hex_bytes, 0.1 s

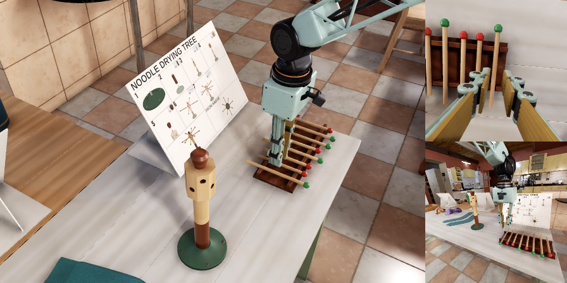R 175 754 778, -1 100 -2, -55 -2 -84, 23. Camera 856, 0 67 74, 100 0 0

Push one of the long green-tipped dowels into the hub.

7FB7F88217F98037EFDE3
